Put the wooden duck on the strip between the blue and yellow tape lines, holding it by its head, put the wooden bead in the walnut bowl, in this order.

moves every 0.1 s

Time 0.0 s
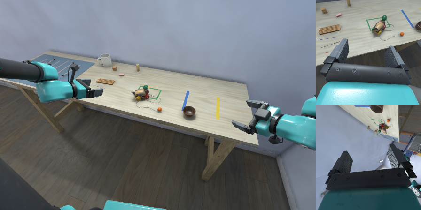C545 R582605341453544577438546436094 L419610393552543574578511438094

R500500500500500500470
R495501504500499499500
R488501511499498498500
R479502520497496496500
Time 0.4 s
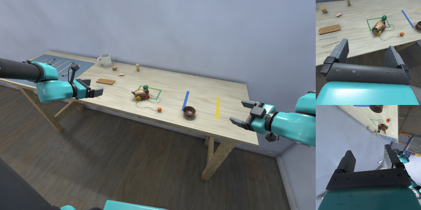C545 R580605344453545576439546435076 L419610393552543574578511438094

R469503528497494494500
R464504533497493493500
R462504536496492493500
R461504536496492493500
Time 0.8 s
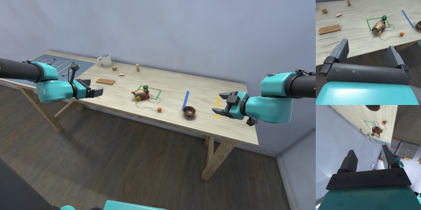C545 R563607360450555567454548426064 L419610393552543574578511438094

R461504536496492492500
R461504536496492492500
R461504536496493493500
R462504535496493493500
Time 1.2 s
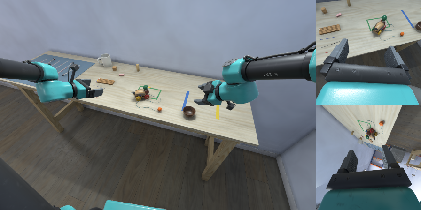C545 R545609375449565557469548418064 L419610393552543574578511438094

R462504536496493492500
R462505536496493492500
R462505536497492492500
R463504536497492493500
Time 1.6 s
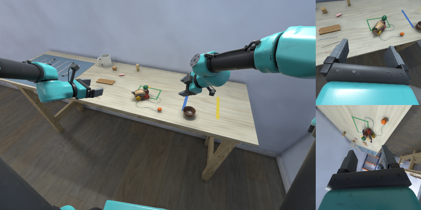C545 R530611389451573548483546413064 L419610393552543574578511438094

R462504536496493493500
R463505535496493492500
R462505536496492492500
R463505536497493493500
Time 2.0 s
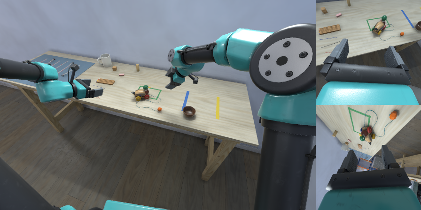C545 R511613407455582536500541409064 L419610393552543574578511438094

R462505536497494494500
R463507535497494494500
R463511535497493494500
R464516532497492493500
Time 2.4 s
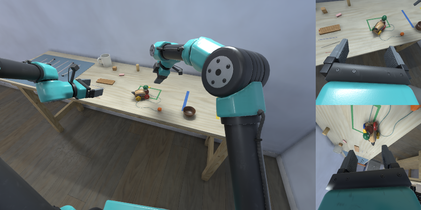C545 R495617423460588527514535407064 L419610393552543574578511438094

R467522529496491491500
R475524522496492492500
R484522513497493494500
R493513505499496497500
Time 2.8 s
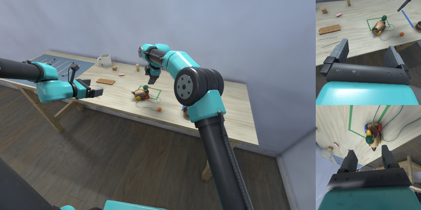C545 R485626430467593518528528408064 L419610392552543574578511438094

hold
R500501500
hold
hold
hold
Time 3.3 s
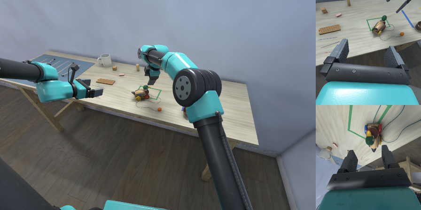C545 R485627431468593518528528408064 L419610393552543574578511438094

R498507501
R495514501
R492523502500499499500
R491526502
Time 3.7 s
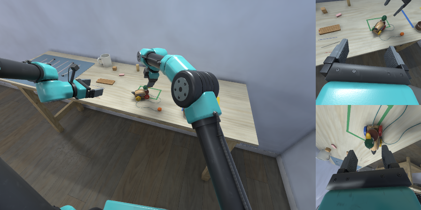C545 R483633431468593518529528408064 L419610393552542574578511438094

R491525503
R493521504
R495517503
R496513502
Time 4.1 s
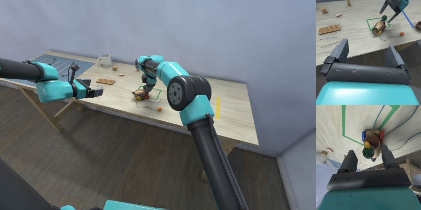C545 R480643432468593518529527408064 L419610393552543574578511438094

R496508502
R497506502
hold
hold
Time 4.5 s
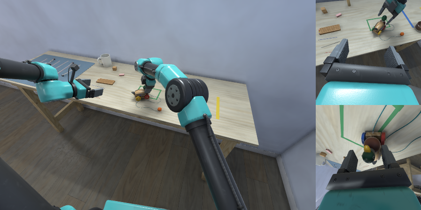C545 R478645433468593518529528408064 L419610393552543574578511438094

hold
hold
hold
R500500500500500500460
R500500500500500500460
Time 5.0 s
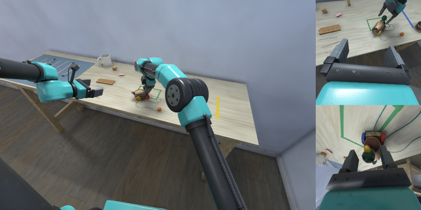C545 R478645433468593518529528409054 L419610393552543574578511438094

R500500500500500500460
R500500500500500500460
R500500500500500500460
hold
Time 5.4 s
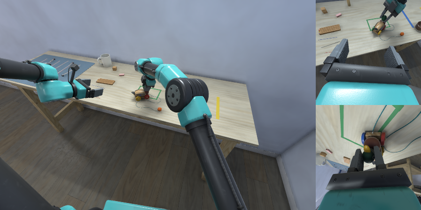C545 R478645433468593518529528409029 L419610393552543574578511438094

hold
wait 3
R501490500
R503478499
R512467497500501500500
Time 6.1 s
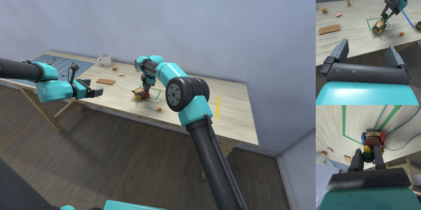C545 R479641433468593518529528409029 L419610393552543574578511438094

R525464495500502501500
R540471493500504501500
R549485491499506500500
R552495490499507500500
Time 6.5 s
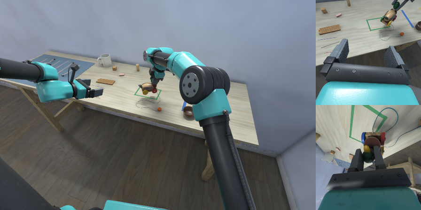C545 R495629430469593520524528407029 L419610393552542574578511438094

R554498490500506500500
R555500490500506500500
R555500489500506500500
R554499489500506500500
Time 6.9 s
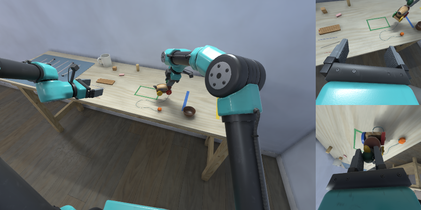C545 R516629426471593522516528405029 L419610392552542574578511438094

R555499489500506500500
R555500490499507500500
R555500490499507500500
R554500490500506500500
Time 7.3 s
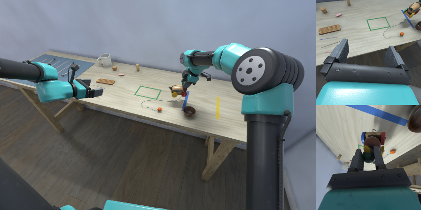C545 R543629421473593525505527404029 L419610392552542574578511438094

R554499490500506500500
R554500489500506499500
R554502489500506499500
R549510491500506500500
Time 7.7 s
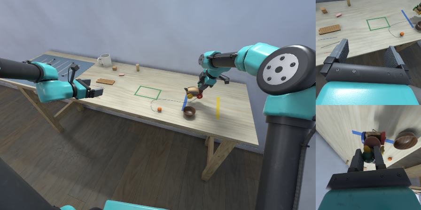C545 R566629417476593528497528404029 L419610393552542574578511438094

R544520492500505500500
R526523495500503500500
R511522498
R502513499
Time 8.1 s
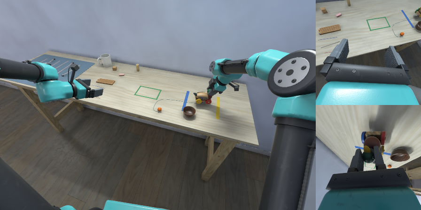C545 R579639414477593529492528404029 L419610393552542574578511438094

hold
hold
hold
R500502501
R500505501
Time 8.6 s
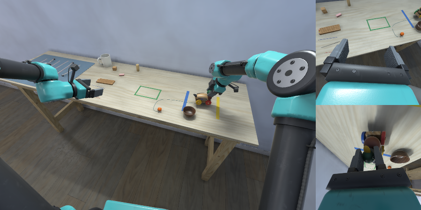C545 R579640414477593529492528404029 L419610393552543574578511438094

R500509500
R500511499
R500510500
R500506500
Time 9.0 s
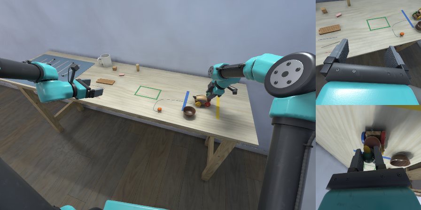C545 R579645414477593529492528404029 L419610393552543574578511438094

R500503500
hold
hold
R500500500500500500500
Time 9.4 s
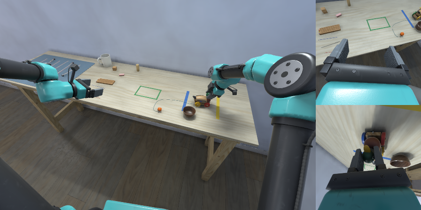C545 R579645414477593529492528404029 L419610393552543574578511438094

hold
hold
hold
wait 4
R500500500500500500523
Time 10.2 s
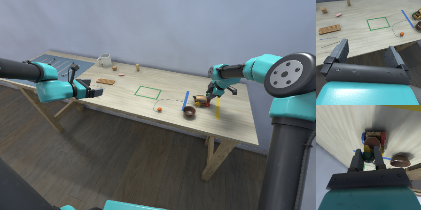C545 R579645414477593529492528404029 L419610393552543574578511438094

hold
hold
hold
hold
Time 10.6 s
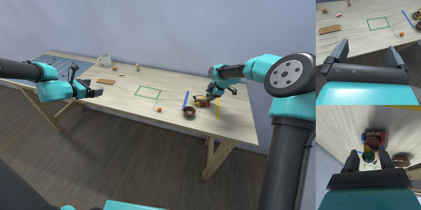C545 R579645414477593529492528404052 L419610393552543574578511438094

hold
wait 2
R502492497
R504483494500499499500
R506473491500495497500
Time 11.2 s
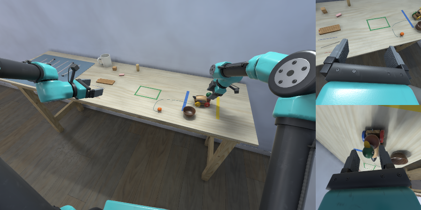C545 R580640412478593529494528404052 L419610392552543574578511438094

R503470489500490495500
R488477488501487494500
R471488489502485493500
R462495490502484492500
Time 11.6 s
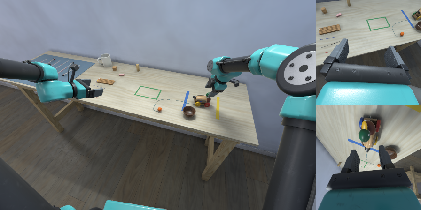C545 R575632408481594527513530405052 L419610393552543574578511438094

R459498490501483492500
R457499490501483492500
R457500490502484492500
R458499490502484492500
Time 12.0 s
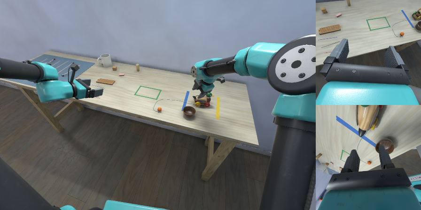C545 R557631404486596525539529413052 L419610393552543574578511438094

R457500491502484492500
R457500491501484493500
R457499490501483493500
R459499491502484492500
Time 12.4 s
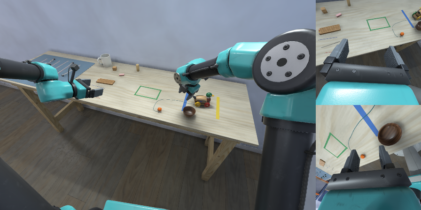C545 R538631399491597524563525426052 L419610393552543574578511438094

R458499491502484492500
R456500490501484493500
R454501490501484493500
R456504492502484493500
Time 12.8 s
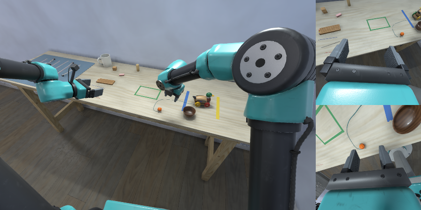C545 R516631395497597526583517447052 L419610393552543574578511438094

R460506494502484492500
R467511496502484492500
R474514499502484493500
R482518502502484493500
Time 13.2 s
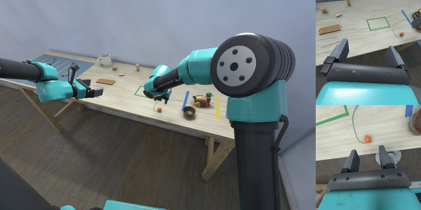C545 R503636393502596528595507470052 L419610393552543574578511438094

R488519504502485493500
R495517504501489495500
R499513504501492496500
R501508503
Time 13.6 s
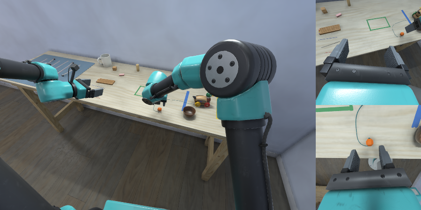C545 R501643395505595531599500486052 L419610393552543574578511438094

R500502501500499500500
hold
hold
R500500500500500500500
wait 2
R501509501
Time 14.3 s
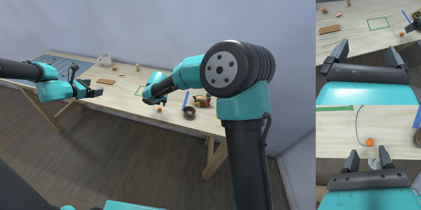C545 R501643395504595530599500486052 L419610393552543574578511438094

R502519503
R502526506
R502529507
R501525507
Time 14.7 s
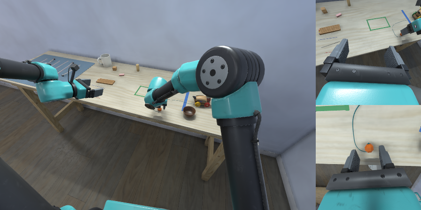C545 R501653397504595530599500486052 L419610393552543574578511438094

R501519505
R501513504
R501509503
R500504502
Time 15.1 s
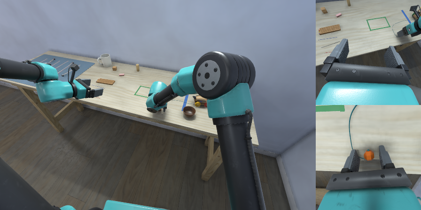C545 R502659399504595530599500486052 L419610393552543574578511438094

hold
hold
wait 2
R500500500500500500460
R500500500500500500460
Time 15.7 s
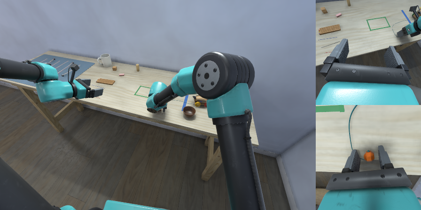C545 R502660399504595530599500486049 L419610393552543574578511438094

R500500500500500500460
R500500500500500500461
hold
hold
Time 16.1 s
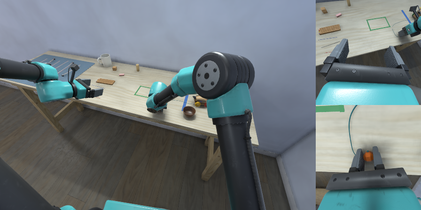C545 R502660399504595530599500486024 L419610393552543574578511438094

hold
hold
R500491500
R500480499500499500500
R504467498
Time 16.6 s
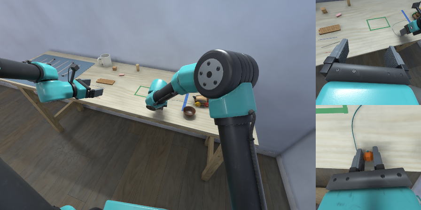C545 R502654399504595531599500487024 L419610393552543574578511438094

R511460497499499500500
R524464493
R537475488499498500500
R546486486499498500500
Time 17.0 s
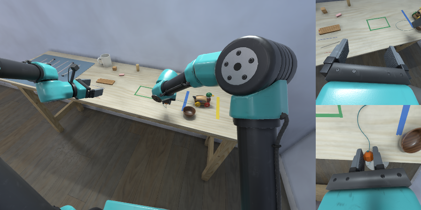C545 R514640395503595530599501489024 L419610393552542574578511438094

R548494486
R550496486499499499500
R549497486
R546504489499499500500
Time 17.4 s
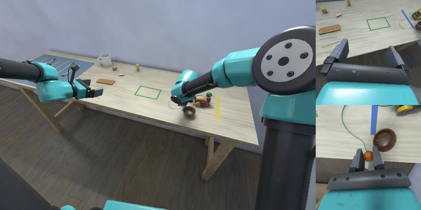C545 R536639389503596529600500491024 L419610393552542574578511438094

R541512493499499500500
R527517498
R511517502
R503512502
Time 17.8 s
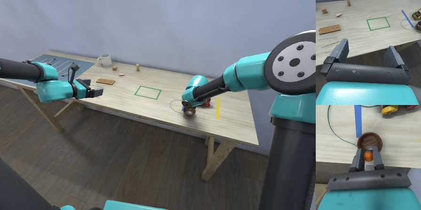C545 R546646389502596528600500491024 L419610393552543574578511438094

hold
hold
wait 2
R500504501
R500509501
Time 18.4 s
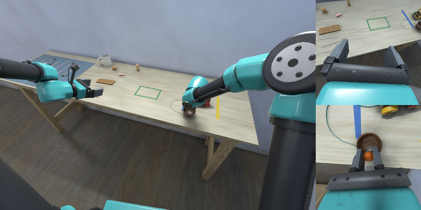C545 R546647389502596528600500491024 L419610393552543574578511438094

R500513501
R500514502
R501515503
R501514503
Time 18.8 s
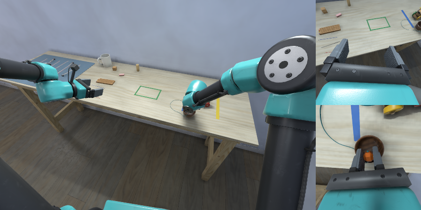C545 R546653390503596528600500491024 L419610393552543574578511438094

R500509502
R500506502
hold
hold
